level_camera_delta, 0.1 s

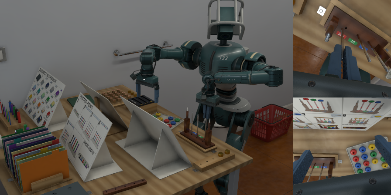R 0 728 1750, 1 100 0, -75 0 66, 110. L 305 823 1726, -1 100 0, -80 -1 60, 5. Base. Camera 994, 0 38 92, 100 1 0

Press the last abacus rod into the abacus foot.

R500500500 L498501500500500500495
